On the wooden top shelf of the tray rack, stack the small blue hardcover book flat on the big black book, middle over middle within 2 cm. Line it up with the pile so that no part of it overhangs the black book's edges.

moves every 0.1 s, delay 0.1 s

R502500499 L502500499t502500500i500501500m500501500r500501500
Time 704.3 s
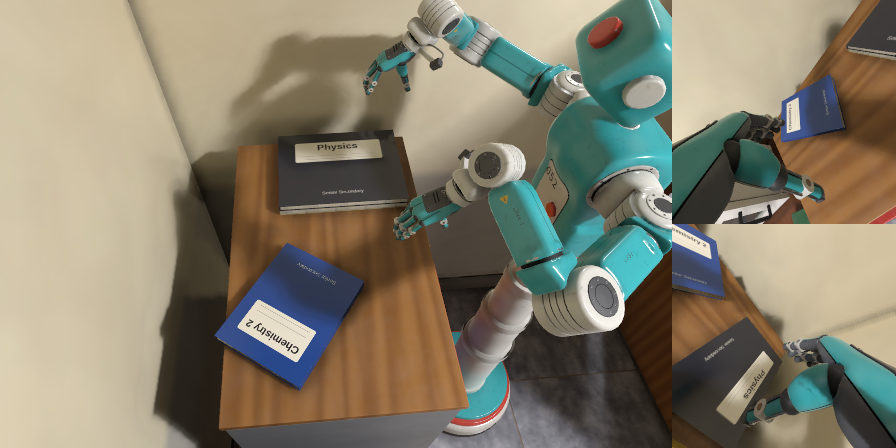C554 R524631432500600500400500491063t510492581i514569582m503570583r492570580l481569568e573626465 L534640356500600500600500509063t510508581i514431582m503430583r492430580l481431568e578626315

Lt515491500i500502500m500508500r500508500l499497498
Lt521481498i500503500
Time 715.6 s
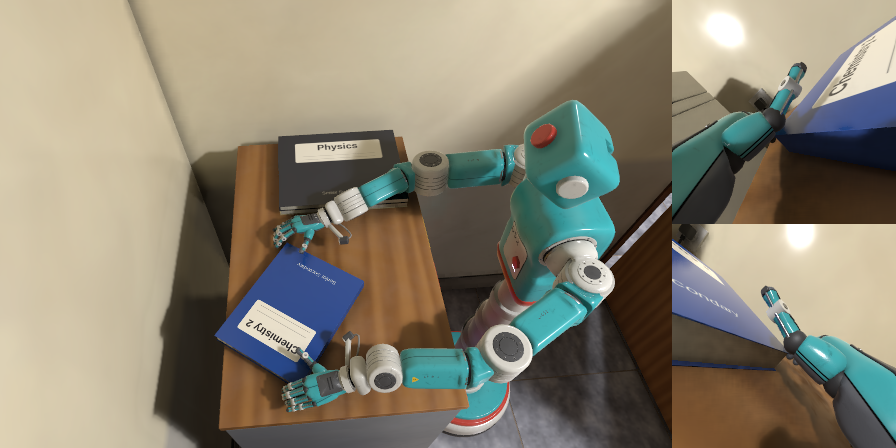C554 R474701386450578463419443488013t570541541i514564582m503565583r492565580l480572566e555684426 L483702310444582505578551536011t570459541i514438582m503438583r492438580l480428566e572681319

R505499502500500500500 L506496499500500500500
hold
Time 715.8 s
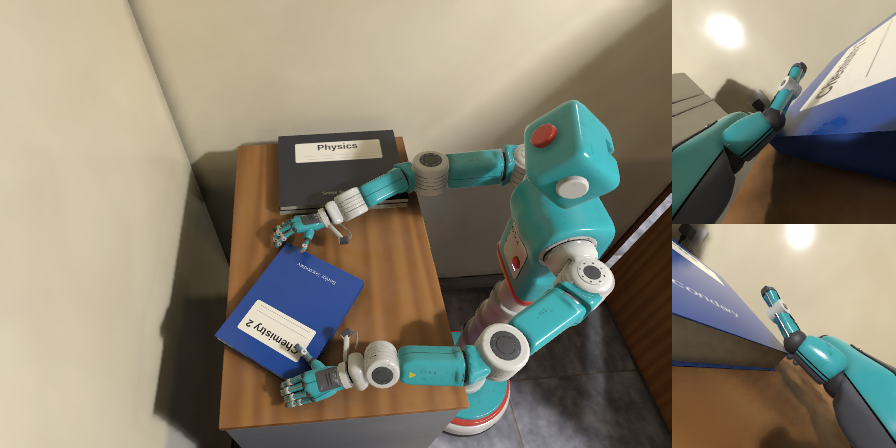C554 R474701386450578463419443488013t570541541i514564582m503565583r492565580l480572566e555684426 L483702312443582505578552536011t570459541i514438582m503438583r492438580l480428566e571682320

hold
hold
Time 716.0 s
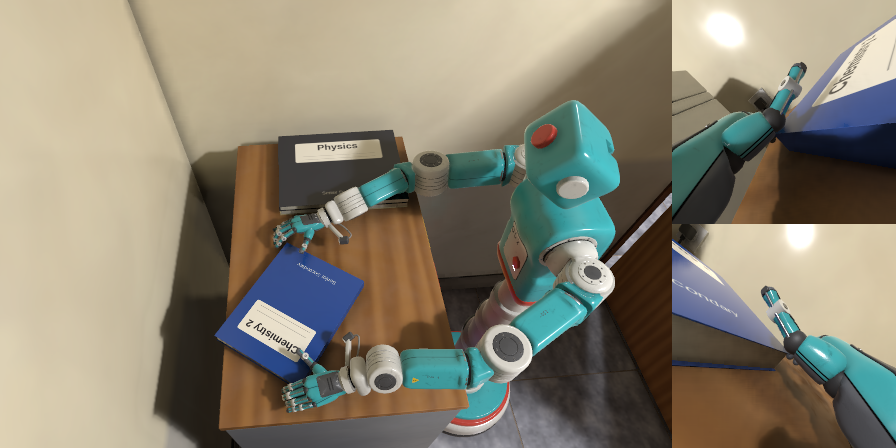C554 R474701386450578463419443488013t570541541i514564582m503565583r492565580l480572566e555684426 L483701309444582505578551536011t570459541i514438582m503438583r492438580l480428566e572681319

hold
hold
Re500495498
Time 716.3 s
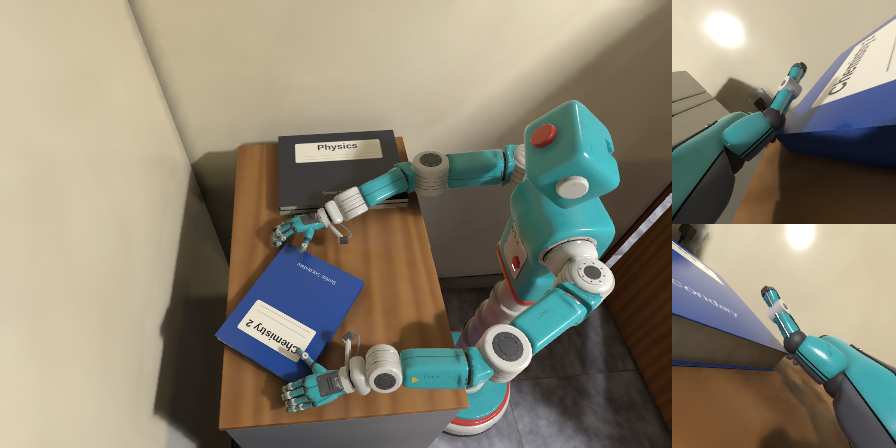C554 R474701386450578463419443488013t570541541i514564582m503565583r492565580l480572566e555684426 L483701310444582505578551536011t570459541i514438582m503438583r492438580l480428566e572681319

R505500501
Re501490497 L504500503
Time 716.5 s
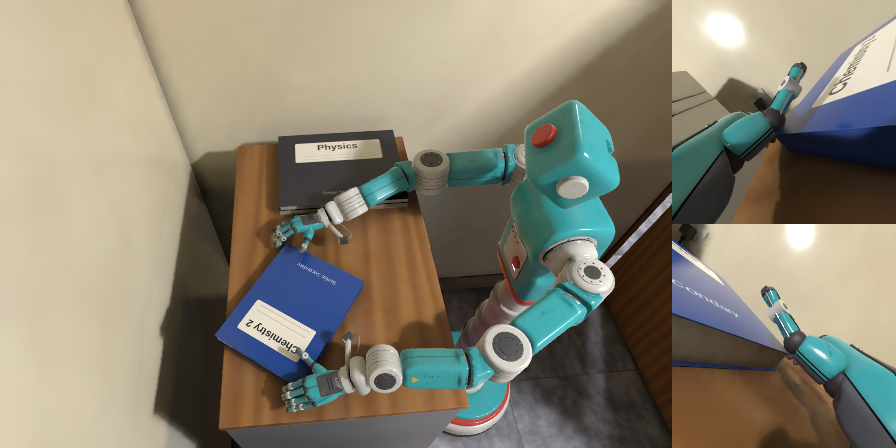C554 R474701386450578463419443488013t570541541i514564582m503565583r492565580l480572566e554683426 L483701310444582505578551536011t570459541i514438582m503438583r492438580l480428566e572681319

hold
Re501490497
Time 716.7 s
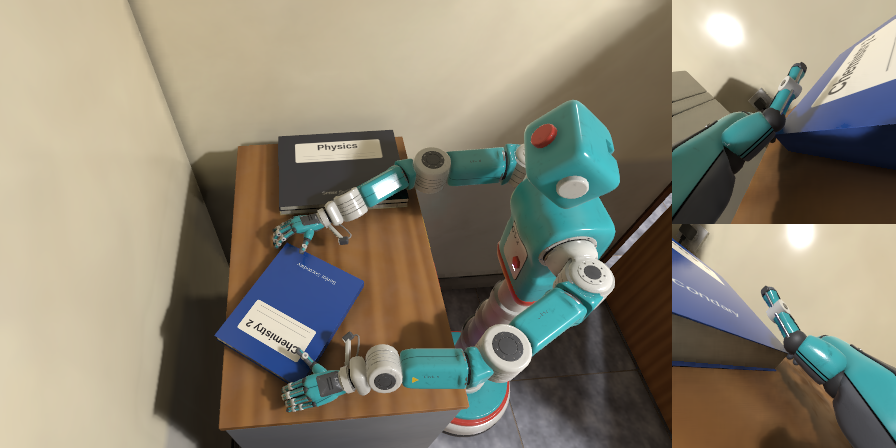C554 R474701386450578464419443488013t570541541i514564582m503565583r492565580l480572566e554681425 L483701310444582505578551536011t570459541i514438582m503438583r492438580l480428566e572681319

hold
Re501493497
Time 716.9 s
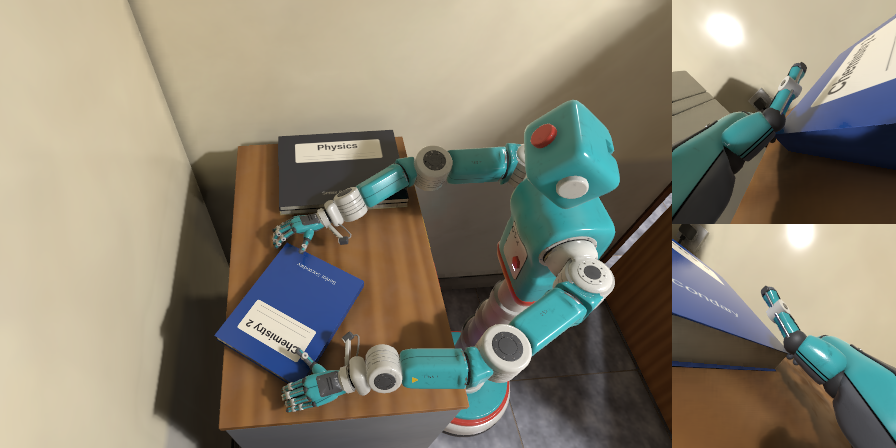C554 R474701386450578463419443488013t570541541i514564582m503565583r492565580l480572566e554679425 L483701310444582505578551536011t570459541i514438582m503438583r492438580l480428566e572681319

hold
hold
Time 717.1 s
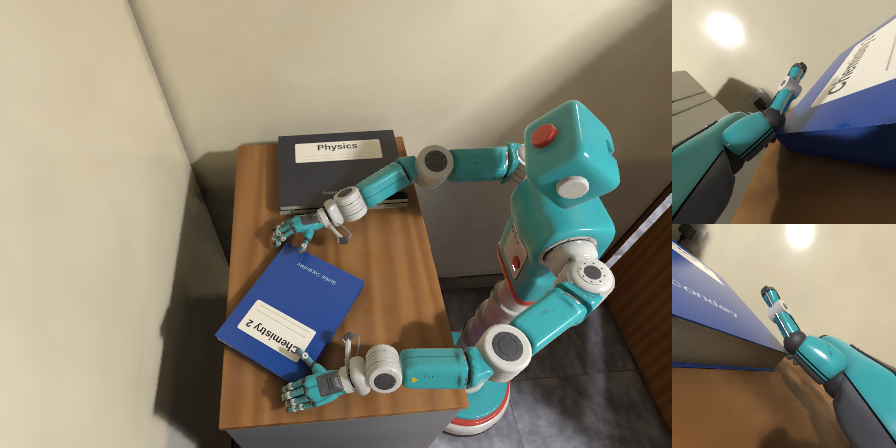C554 R474701386450578463419443488013t570541541i514564582m503565583r492565580l480572566e554678425 L483701310444582505578551536011t570459541i514438582m503438583r492438580l480428566e572681319

hold
R507501500500505498500 L504500504
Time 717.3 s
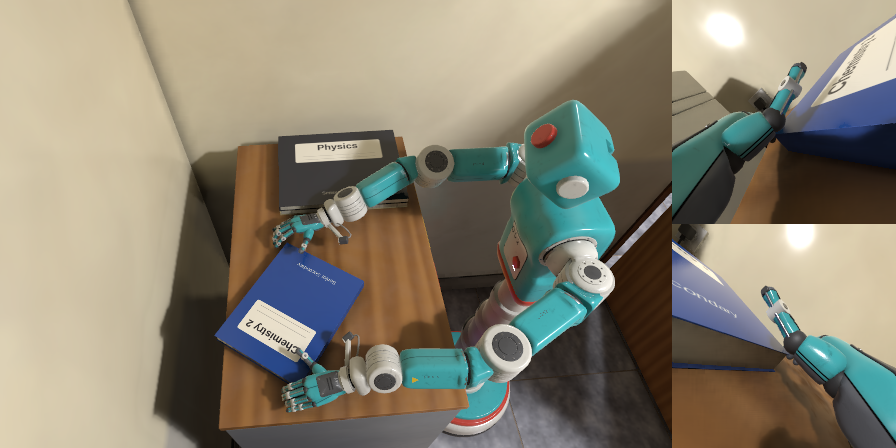C554 R474701386450578463419443488013t570541541i514564582m503565583r492565580l480572566e554677424 L483701310444582505578551536011t570459541i514438582m503438583r492438580l480428566e571681319

R508502498501508496500 L504501506
R509502495501507496500 L504501509
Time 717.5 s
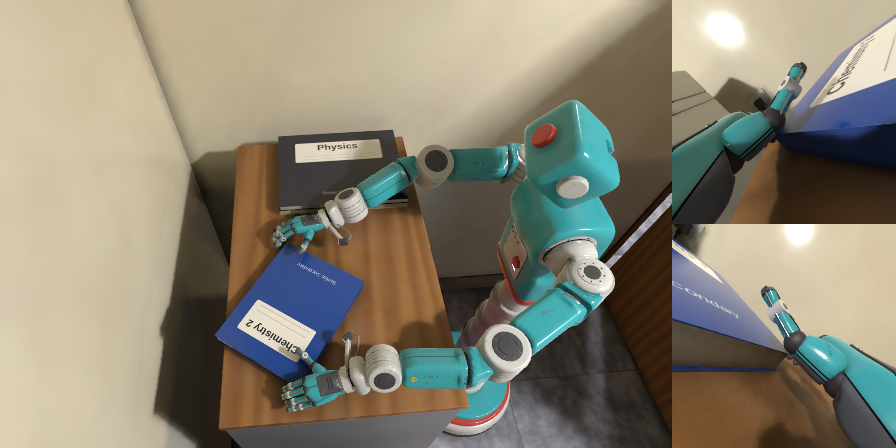C554 R474701385450579466417444492013t570541541i514564582m503565583r492565580l480572566e554677424 L483702310444582505578551536011t570459541i514438582m503438583r492438580l480428566e571681319

R511501494501503497500 L503500511
R517499498501500495500 L503500511
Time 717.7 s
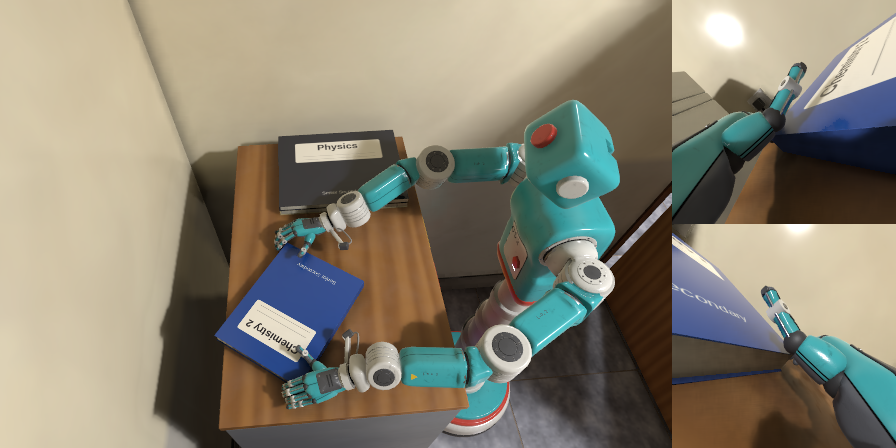C554 R475702384451581469416447495013t570541541i514564582m503565583r492565580l480572566e555677423 L483702311444582505578551536011t570459541i514438582m503438583r492438580l480428566e572682319

R523498504501497493500 L504500510
R528498507501496493500i501498501e503483523 L506499508i501501501
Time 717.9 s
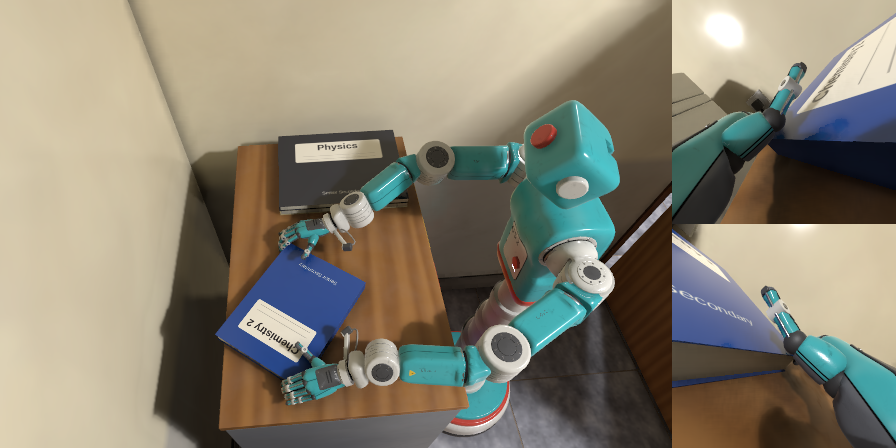C554 R478702383454583469413450494014t570541541i513566582m503565583r492565580l480572566e555675425 L483702313444582505578551536012t570459541i513437582m503438583r492438580l480428566e571682319

R532498508502495492500i502496502 L507499508i502503502
R536499507502495492500i503493503 L508499508i502505502
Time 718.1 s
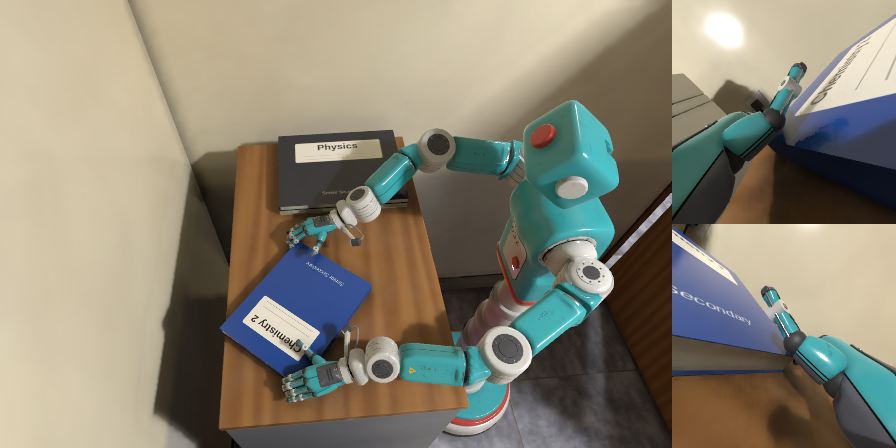C554 R484701385460586468411455491015t570541541i513567582m503565583r492565580l480572566e555671431 L483702314444582505578551536012t570459541i513436582m503438583r492438580l480428566e572682319

R540499506502494493500i503491503 L508499509500500499500i503507502
R542500504502494494500i503489502 L508499509500501498500i502509501
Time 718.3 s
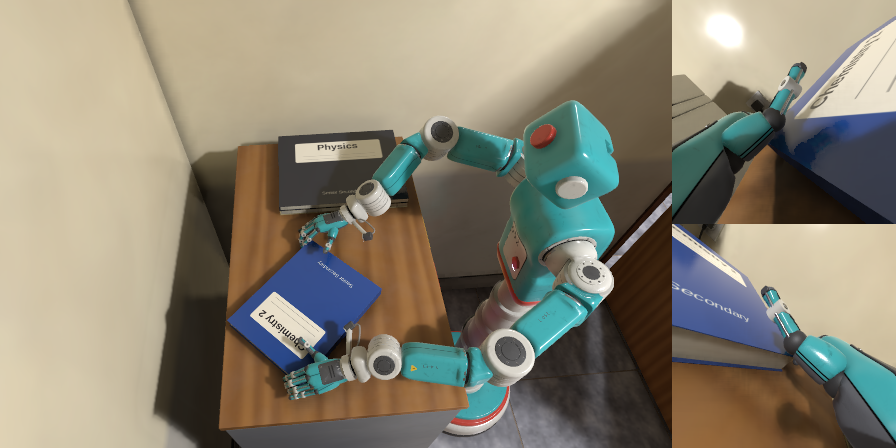C554 R491701386466588468409460487015t570541541i514567583m503565583r492565580l480572566e557668437 L484702315444582505578551537012t570459541i514436583m503438583r492438580l480428566e573682318

R542501501501495494500i502493501 L508500509500501498500i502510500
R542501498501495496500i502503499 L508500508500501498500i501507500
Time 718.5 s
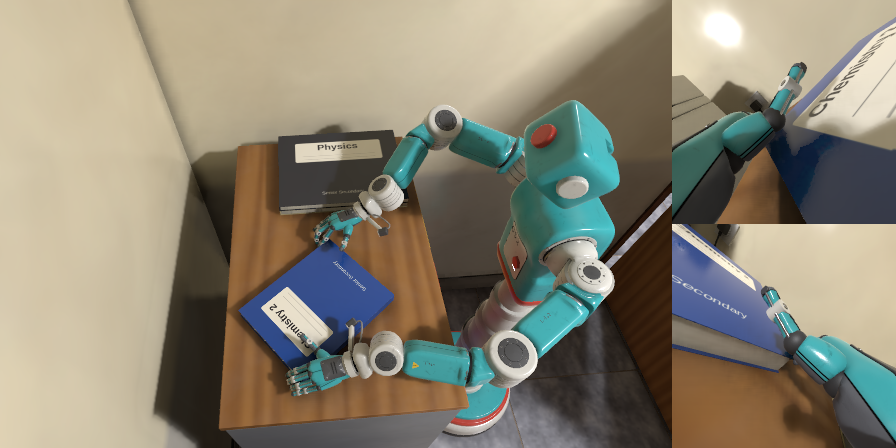C554 R500701387471590468408464483012t570541541i515561584m503565583r492565580l480572566e559665443 L485701317445583506579550536011t570459541i515439583m503438583r492438580l480428566e573682317

R542500496501495497500i500508497 L508500508500501498500i500505499
R541499494501495497500i499508497 L509500508500501498500i499501499
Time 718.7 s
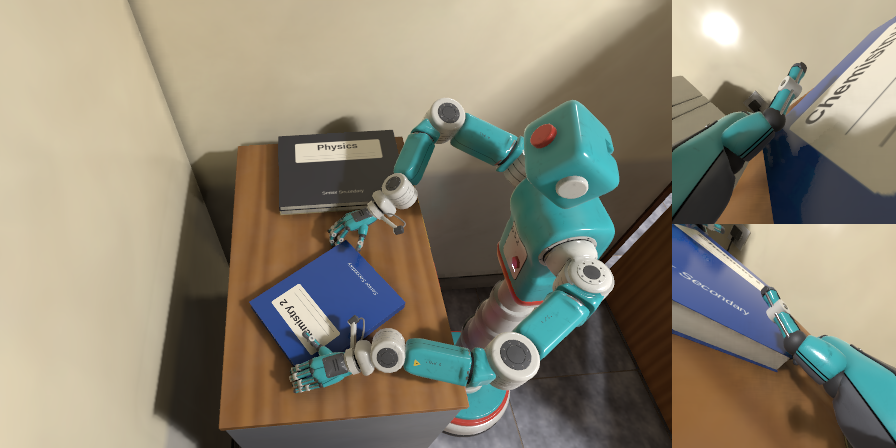C554 R508701387474591468408466480012t570541541i515562584m503565583r492565580l480572566e561664447 L486701318446584506580549536009t570459541i515441583m503438583r492438580l480428566e574682316

R540499492501495498500i498508496 L509500507500501498500i498499499
R538499490501495499500 L509499506500500498500i497496500
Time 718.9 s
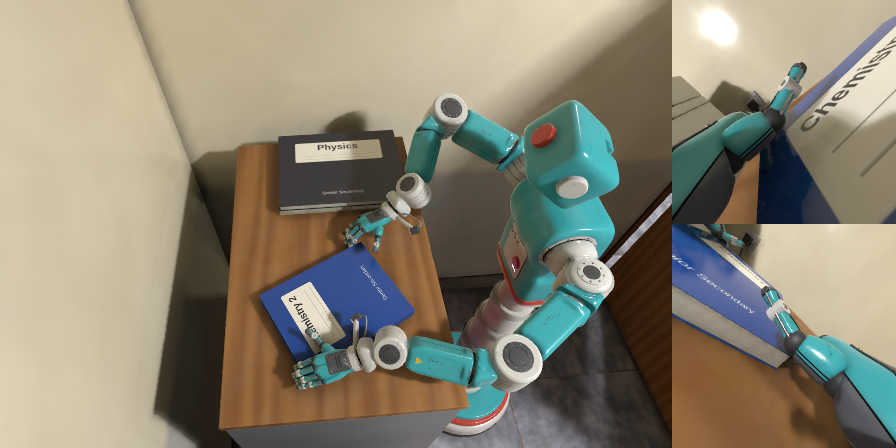C554 R516701386477592467408469477015t570541541i513567582m503565583r492565580l480572566e562663449 L488702319447585507581547536010t570459541i514441582m503438583r492438580l480428566e575682315

R534499490501496499500i500502499 L508499505i497496500
R530499490500497499500i503495502 L507499504500500499500i499499501
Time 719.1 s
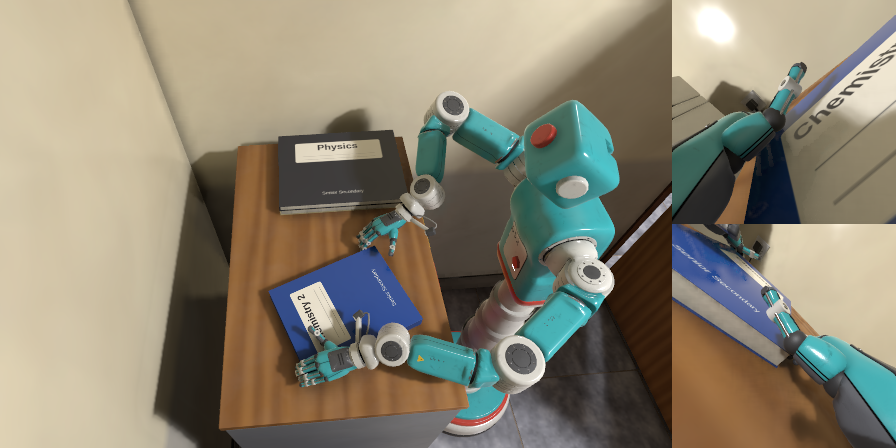C554 R524701383478592467409469474017t570541541i512571580m503565583r492565580l480572566e563662450 L489701320448585507581546536011t570459541i512437582m503438583r492438580l480428566e576682314

R526499491500497499500i504492504 L506499503i502501501
R518498495i504492504 L503498502i504503502
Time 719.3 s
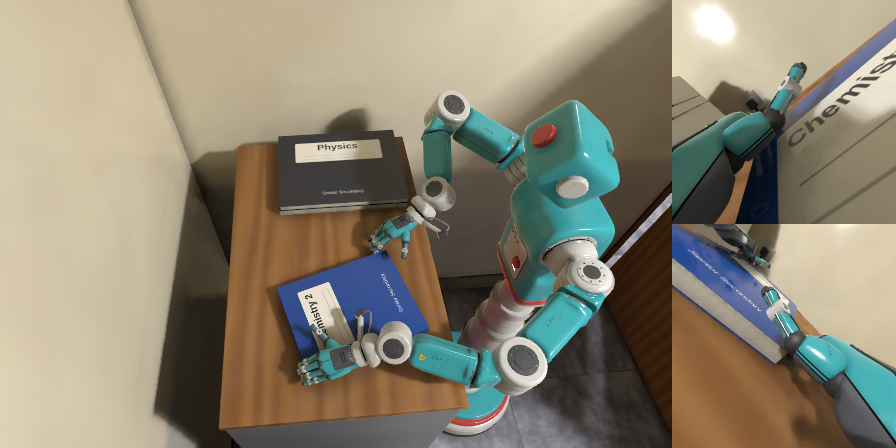C554 R530700381480592467409470472016t570541541i512570580m503565583r492565580l480572566e563662450 L490701321449586507581546536012t570459541i511435582m503438583r492438580l480428566e576682313

R511494500500498500500e502495499 L500495501i505506502
R505485503e506489503 L499486501i505507502
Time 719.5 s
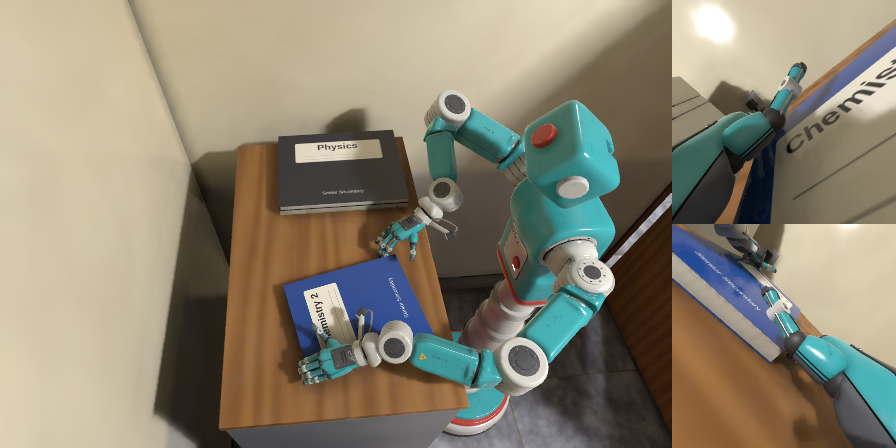C554 R533700381480592467409470471014t570541541i514566583m503565583r492565580l480572566e563661450 L490701321449586507582546536012t570459541i514437583m503438583r492438580l480428566e576682313

R502477504i502497501 L499477501i501504500
R501474502i501498501 L500474500i498499499
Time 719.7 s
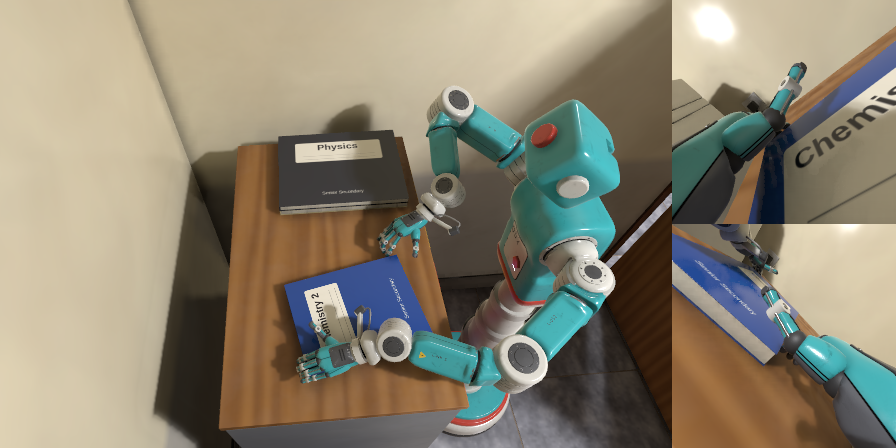C554 R533696381481592467409470470013t570541541i516563584m503565583r492565580l480572566e564659450 L489698321449586507582545536009t570459541i517441584m503438583r492438580l480428566e576680314

R501476501 L501475501i497496498
R501485501 L502484501
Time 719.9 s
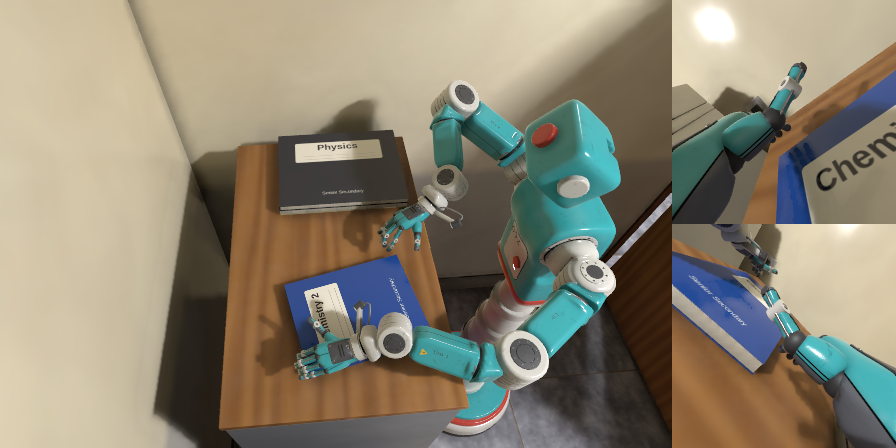C554 R534691381481592467409470470012t570541541i516562584m503565583r492565580l480572566e566656451 L489692321449586507582546536009t570459541i516441584m503438583r492438580l480428566e575678315

hold
Li499499500
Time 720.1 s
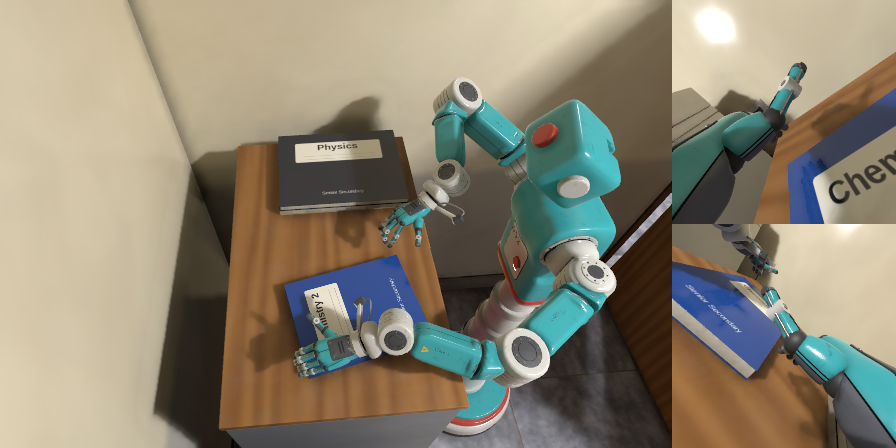C554 R533688382481592467409470470012t570541541i516561584m503565583r492565580l480572566e567654451 L489690321449586507582546536011t570459541i515439583m503438583r492438580l480428566e575676315

hold
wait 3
R500500502 L503499502
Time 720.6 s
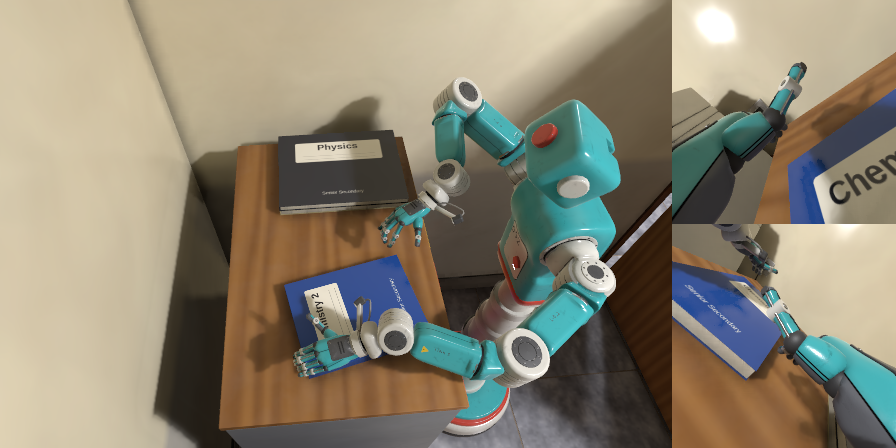C554 R533688382481592467409470470012t570541541i516561585m503565583r492565580l480572566e567654451 L489690321449586507582546536011t570459541i514438583m503438583r492438580l480428566e575676315

hold
hold
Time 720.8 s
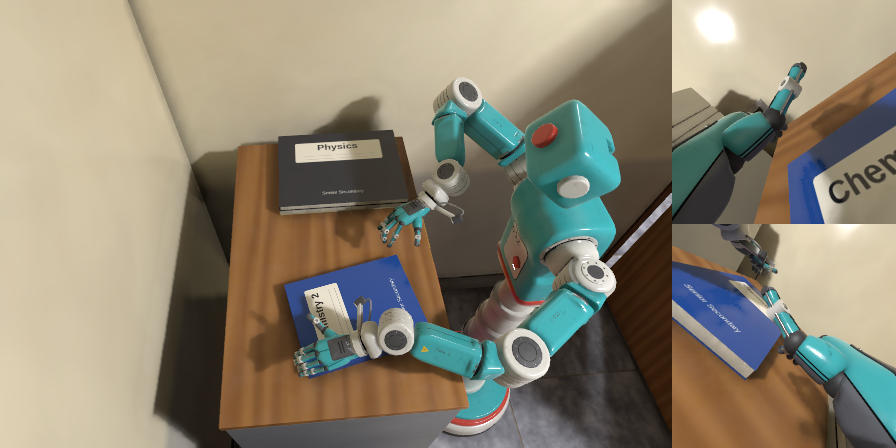C554 R533688382481592467409470470012t570541541i516561585m503565583r492565580l480572566e567654451 L489690321449586507582546536011t570459541i514438583m503438583r492438580l480428566e575676315

L502500502
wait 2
Lt499498501i500498500m500499500
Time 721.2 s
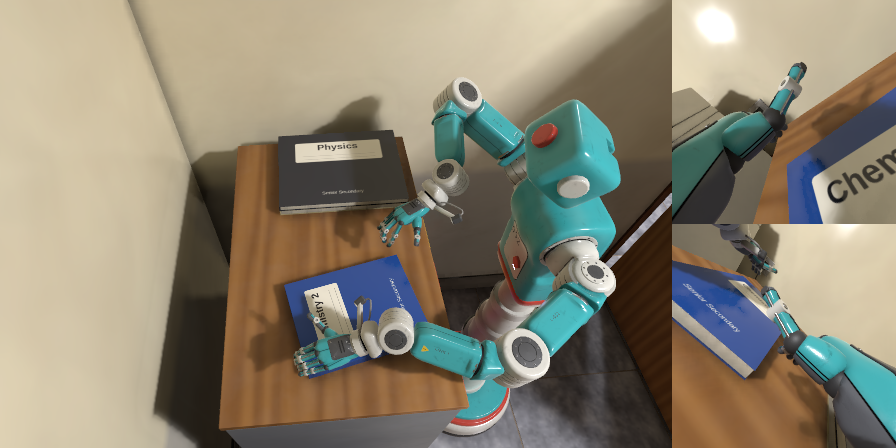C554 R533688382481592467409470470012t570541541i516561585m503565583r492565580l480572566e567654451 L489690321449586507582546536011t570459541i514438583m503438583r492438580l480428566e575676315

Lt497495502i501491498m500493500r500497500
Lt489486505i502481493m500480498r499490499l499498499
Lt476478507i503475486m500471493r498476492l497497497
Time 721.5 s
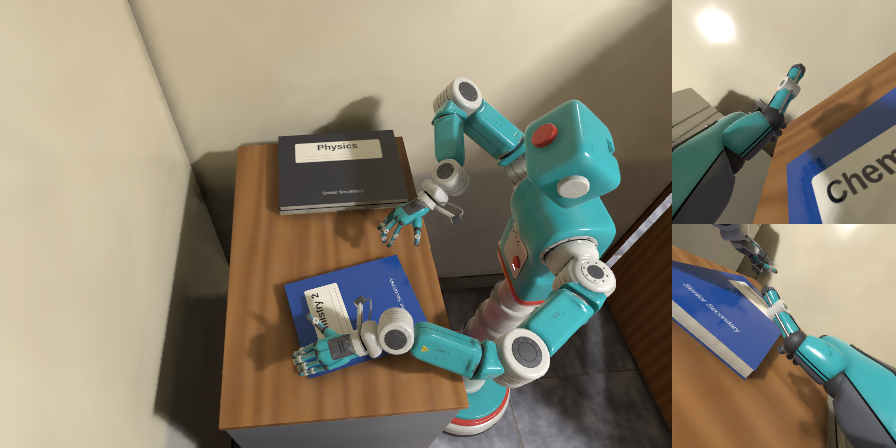C554 R533688382481592467409470470012t570541541i516561585m503565583r492565580l480572566e567654451 L489690321449586507582546536013t568456542i514432582m503434583r492436580l480428566e575676315

Lt472478505i503477484m500470486r497473487l494492493
Lm500480487r498479486l494491491
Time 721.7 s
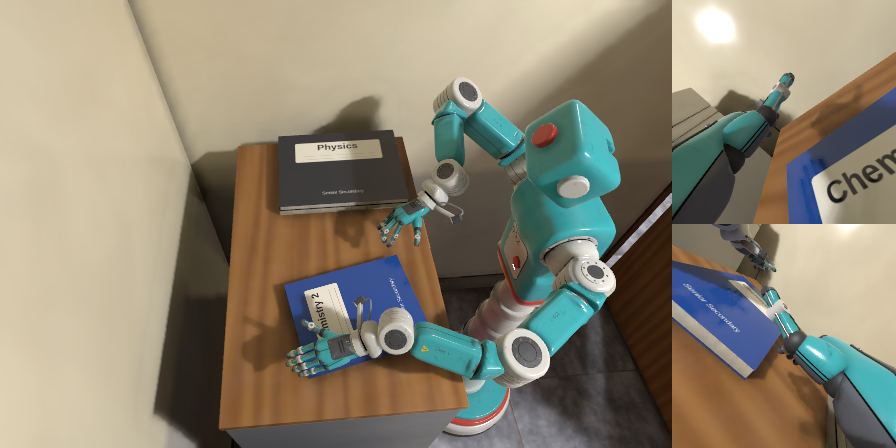C554 R533688382481592467409470470012t570541541i516561585m503565583r492565580l480572566e567654451 L489690321449586507582546536017t556442547i516416574m502414579r490421577l479427564e575676315

Lt488493501i501494494l496494493
Lt493498502i501498497m500496496r499495495
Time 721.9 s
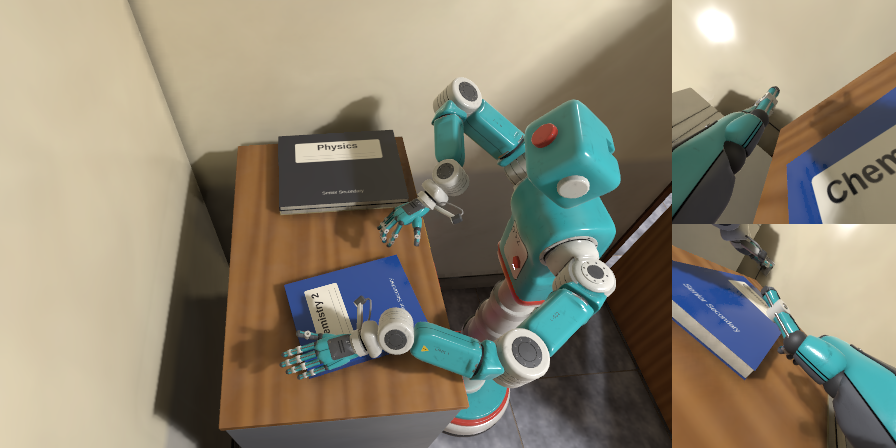C554 R533688382481592467409470470012t570541541i516561585m503565583r492565580l480572566e567654451 L489690321449586507582546536019t542433548i517407566m502401570r489408568l475420558e575676315

Lt496499501m500498497l500499499
Rt500501500i500501500 Li500499499l500499499
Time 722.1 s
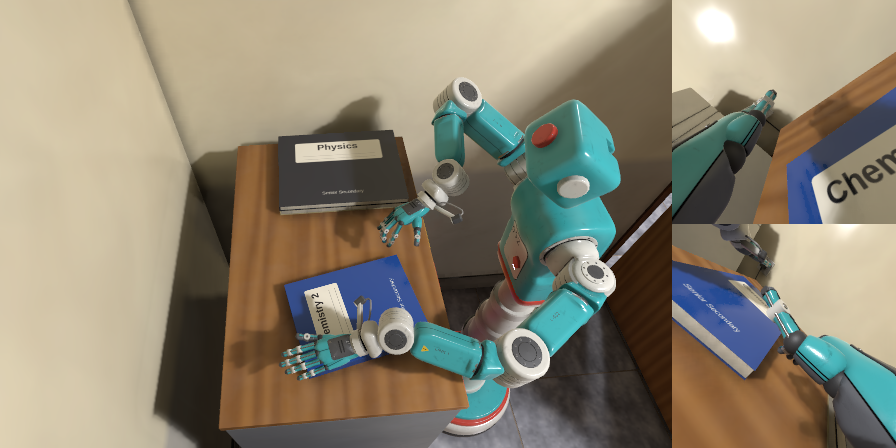C554 R533688382481592467409470470012t570541541i516561585m503565583r492565580l480572566e567654451 L489690321449586507582546536019t538432549i518406565m502399568r489405565l474420557e575676315

Rt498503502i501510497m500506500r500502500
Rt488514505i501522491m500517498r499510498l499502499 Lm500499499
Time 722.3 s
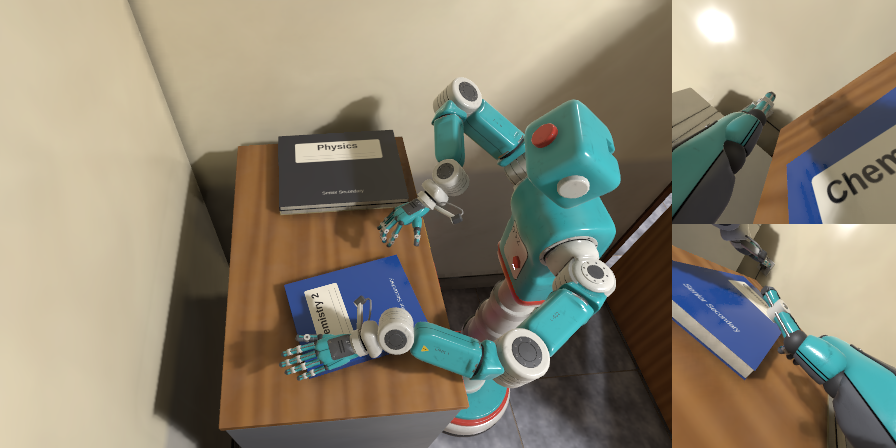C554 R533688382481592467409470470012t570542541i516561584m503565583r492565580l480572566e567654451 L489690321449586507582546536019t536431549i518405564m502399568r488404564l474419557e575676315

Rt474523507i501529483m500527492r498520493l497503497 Ll500501500
Rt470523506i501526481m500528486r497525487l494508493 Ll499499498
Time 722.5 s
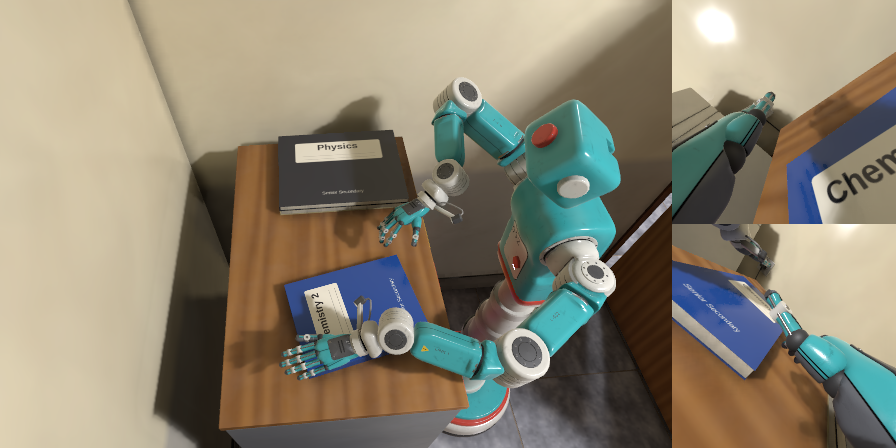C554 R533688382481592467409470470017t565549544i517575580m502576582r491571580l480572565e567654451 L489690321449586507582546536019t536431549i518405564m502399568r488404564l474420558e575676315

Rt478515504i500515487m500519487r498516490l494509491 Lm500499498
Rt490506501r498511491l496507493
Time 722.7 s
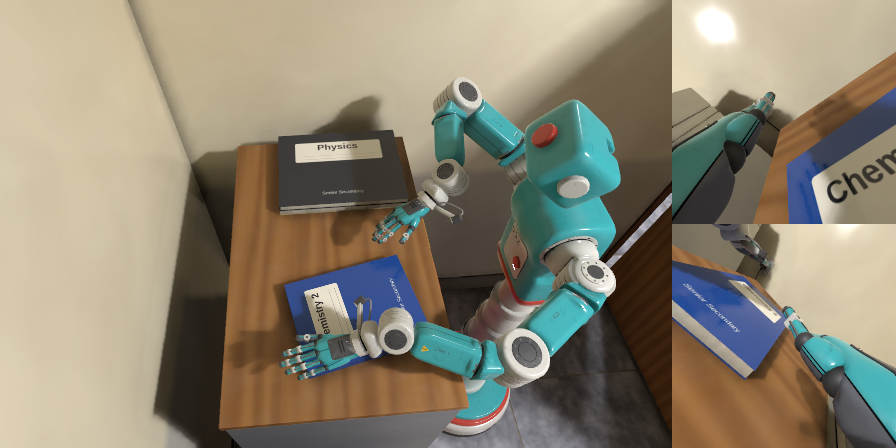C554 R533688382481592467409470470019t546564548i517590569m502595573r489588572l476576562e567654451 L489690321449586507582546536020t536431549i518405564m502398567r488404564l474421559e575676315

Rt494502501m500504496r499506494
Rt497501500 Lm500499499l500498498
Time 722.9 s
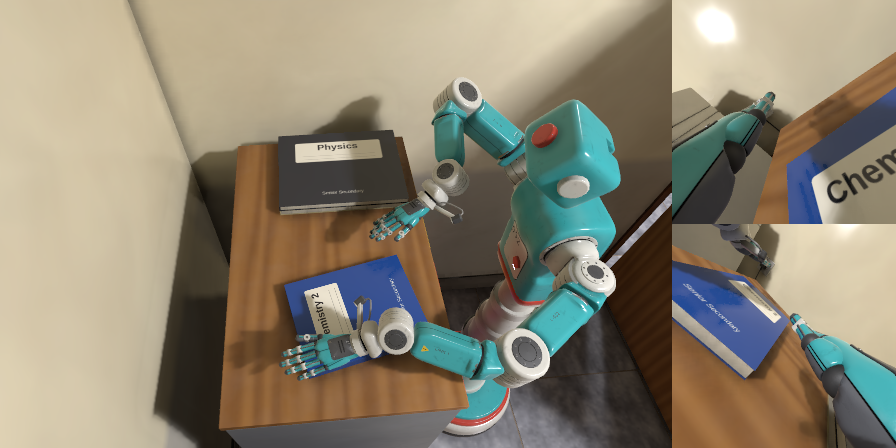C554 R533688382481592467409470470020t540567549i517594565m502600569r488593567l474581557e567654451 L489690321449586507582546536019t536431549i518405564m502399568r488404564l474421558e575676315

R500497500497502498500i500501499l500500499 L505497502504499500500
R497494498493505495500 L510493503510497499500l501500500
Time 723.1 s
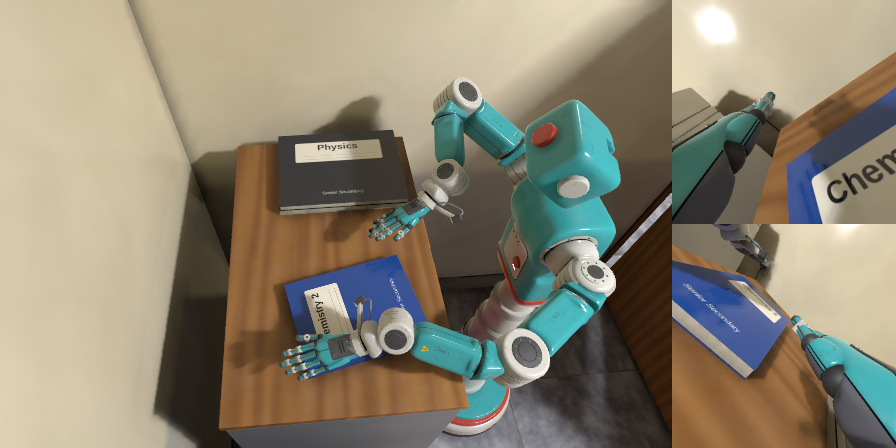C554 R533688382481592466409470470020t537568549i517595564m502601567r488596564l474581557e567654451 L489690321449586507581545536019t536431549i518405564m502399568r488404564l474420558e575676315

R492490496487508490500 L516489504517495498500m500499498l500500499
R488486493482511484500l500500499e497502498 L523484504525492497500e511494490
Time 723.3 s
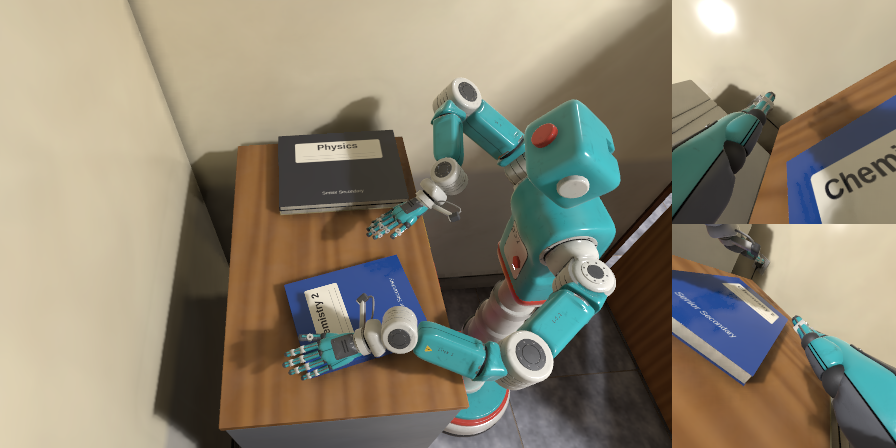C554 R532687381484591461407473476020t537568549i517595564m502601567r488596564l474580558e567654451 L491688322450585514581541542020t536431549i518405564m502398567r488404564l474420557e576676314

R486483492478514481500l500500499 L527481505531490496500e514493488
R486482491476515480500 L528480506533490495500m500499499l500499499
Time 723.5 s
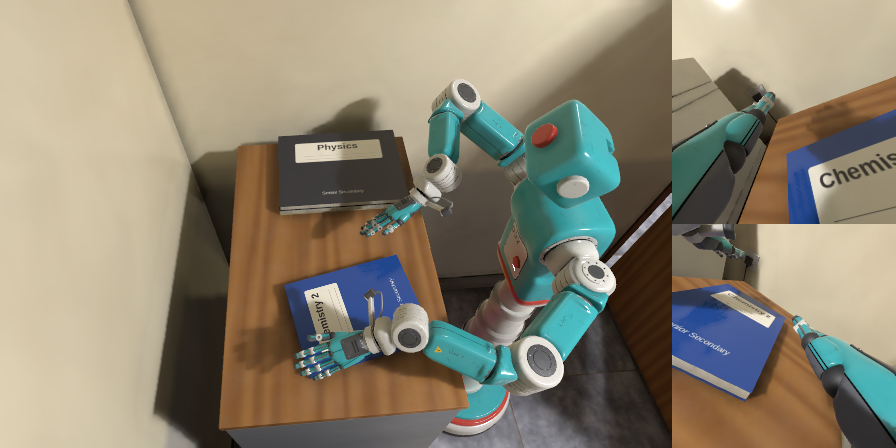C554 R529684379491586450402483488020t537568549i517595564m502601567r488596564l474580558e567655451 L496684323450582527578529555019t536431549i518405564m502399568r488404564l474420557e579675311

R485483491476516480500l500500499 L528480507533490495500
R485483491476516480500l499502497 L528481507533490496500
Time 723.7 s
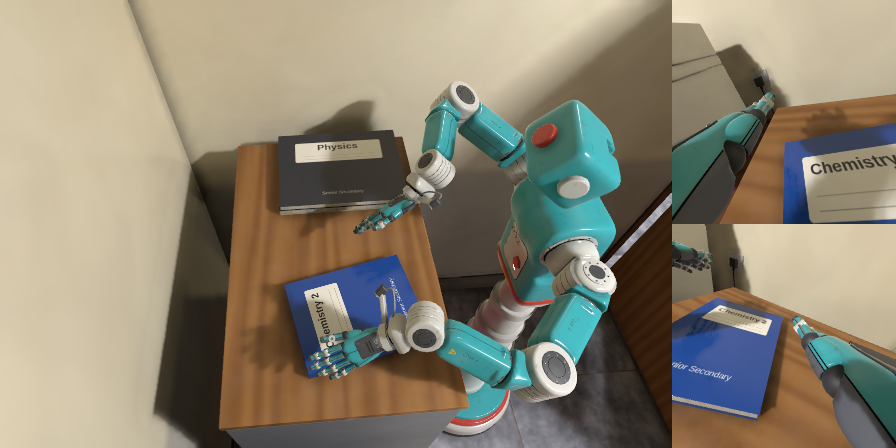C554 R526680376497577436400497501020t537568549i517595564m502601567r488596564l474579559e566655449 L502680325450575543575512565019t536431549i518405564m502399568r488404564l474419556e582674309

R485484491476515480500 L529483507533489496500m500499498
R486487491476515480500 L530486508533489495500
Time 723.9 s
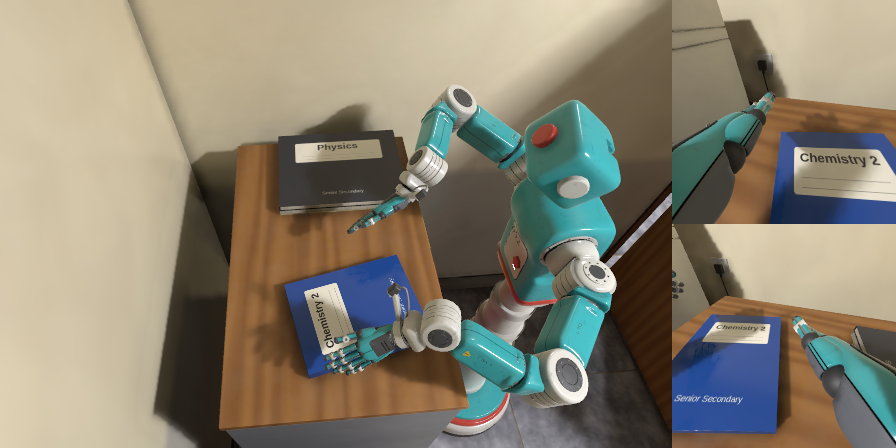C554 R522676374500565424402514512020t537568549i517595564m502601567r488596564l474579559e564656447 L508676326448564556569493572020t536431549i518405564m502398567r488404564l474419556e586674306

R486494490477515480500 L530493508533490495500
R485502490477515481500 L530502509532490496500m500499499
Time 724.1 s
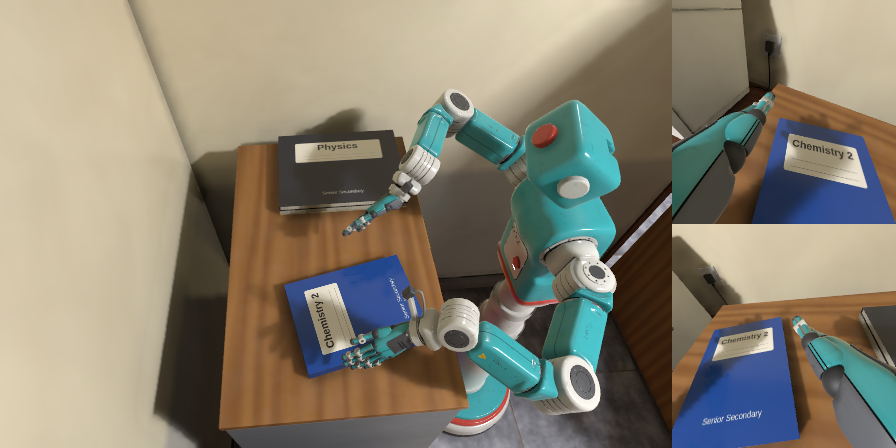C554 R519673371500551414407531519020t537568549i517595564m502601567r488596564l474580558e563657445 L514673328445551566563473573019t536431549i518405564m502399568r488404564l474419556e590674304

R486507491480513483500 L528507508528491496500
R490508493484510487500 L522507507522493497500
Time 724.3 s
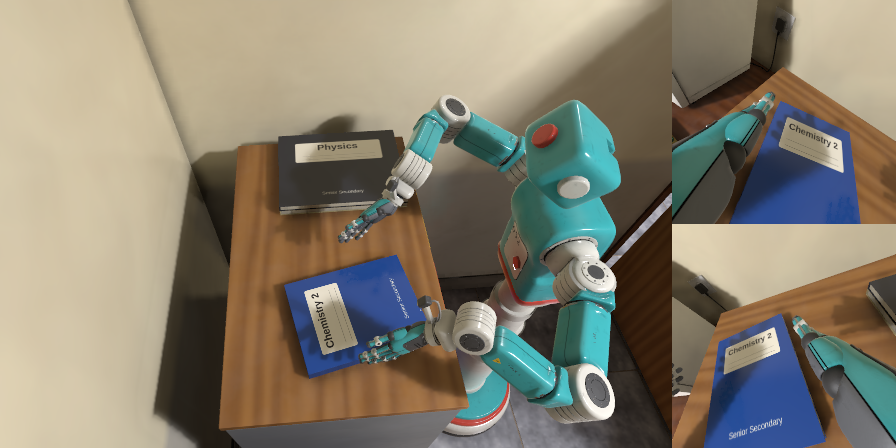C554 R515674369496536407414547522020t537568549i517595564m502601567r488596564l474580558e561659443 L520674330441537572557455569019t536431549i518405564m502399568r488404564l474419556e595676301

R495505496490507492500 L514504505514496498500m500499498
Rl500500499 L507501503506498499500
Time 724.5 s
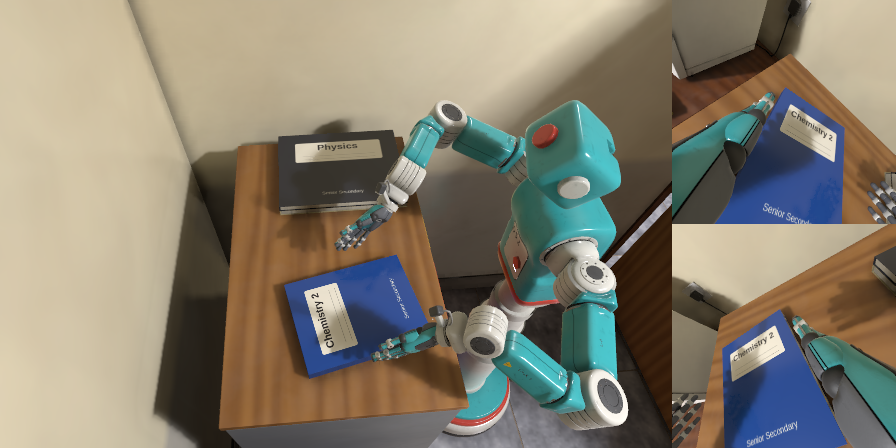C554 R513675367493527404420556522020t537568549i517595564m502601567r488596564l474580557e560662442 L523675331439527574553444564020t536431549i518405564m502398567r488404564l474419556e600677299

hold
R502500502500500500500 Lm500499499
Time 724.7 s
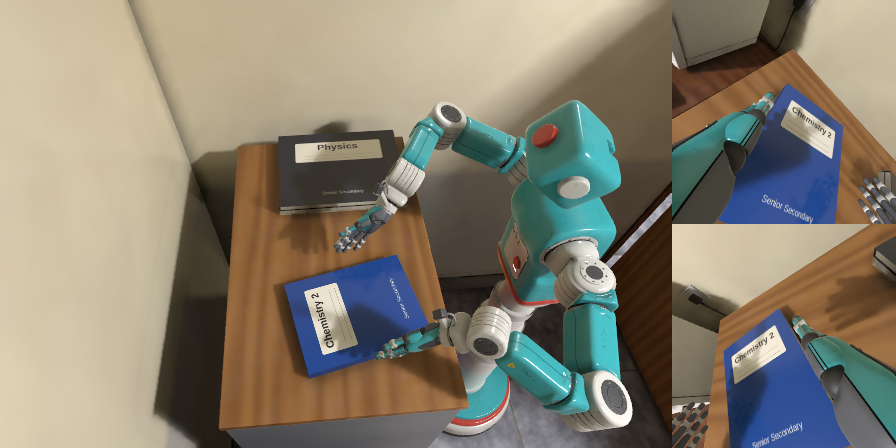C554 R513675367492525404422558522020t537568549i517595564m502601567r488596564l474580558e559662441 L524675331438525574552442563019t536431549i518405564m502399568r488404564l474419556e601677299

Rl501500500
hold
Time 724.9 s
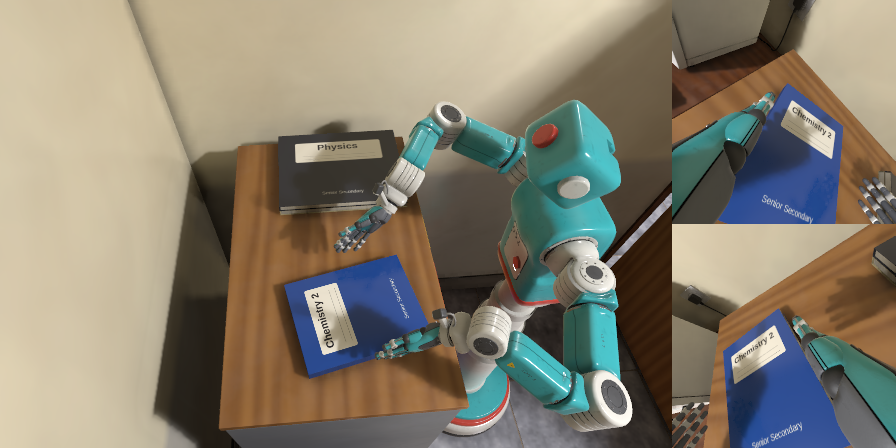C554 R513675367492525404422558522020t537568549i517595564m502601567r488596564l474579559e559662441 L524675331438525574552442563019t536431549i518405564m502399568r488404564l474419556e601677299

Lm500499499
R502499501l499502497
L500499502
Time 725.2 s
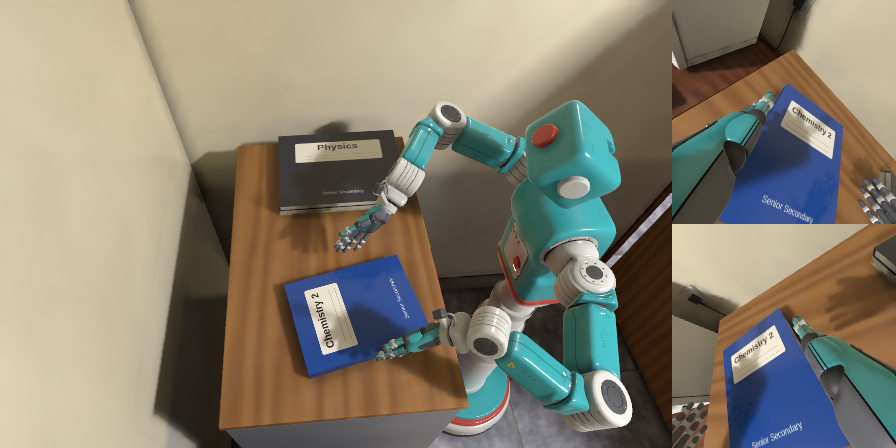C554 R513675367492525404422558522020t537568549i517595564m502601567r488596564l475579559e559662441 L524675331438525574552442563020t536431549i518405564m502398567r488404564l474419556e601677299

hold
hold
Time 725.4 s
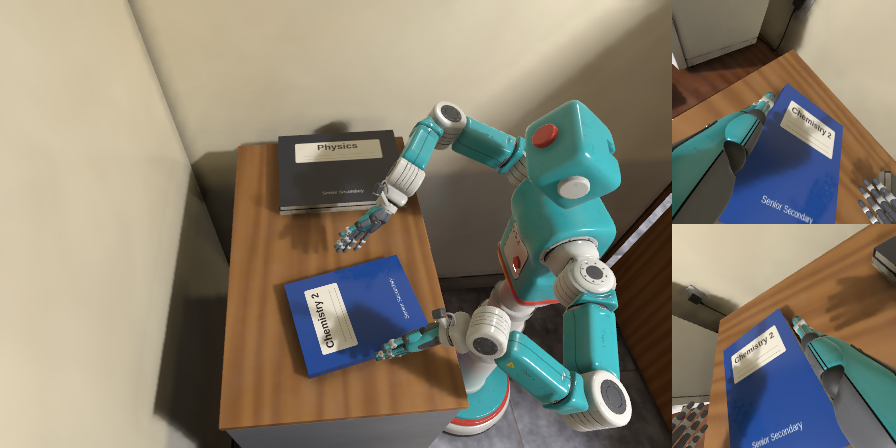C554 R513675367492525404422558522020t537568549i517595564m502601567r488596564l474579559e559662441 L524675331438525574552442563020t536431549i518405564m502398566r488404564l474419556e601677299

hold
R500508500 L499509501
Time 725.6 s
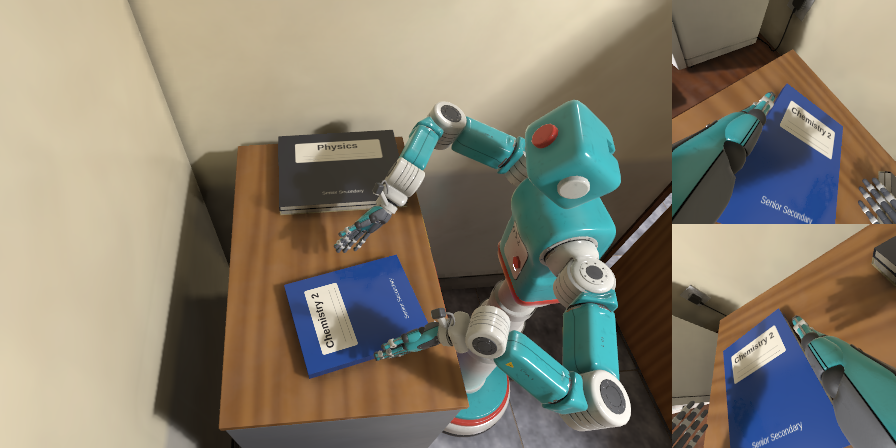C554 R513675367492525404422558522020t537568549i517595564m502601567r488596564l474580558e559662441 L524675331438525574552442563020t536431549i518405564m502398566r488404564l474419556e601677299

R497518498 L496518501
R495524497e495511494 L493524501
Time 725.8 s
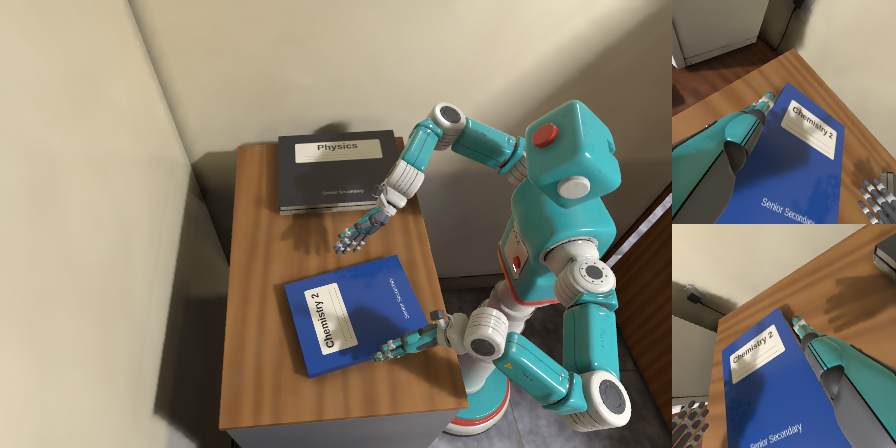C554 R512678366492525404422558522020t537568549i517595564m502601567r488596564l474580558e559663441 L523678331438525574552442563020t536431549i518405564m502398566r488404564l474419556e601677299

R495525496e495510492 L492524502
R498519494 L494518506
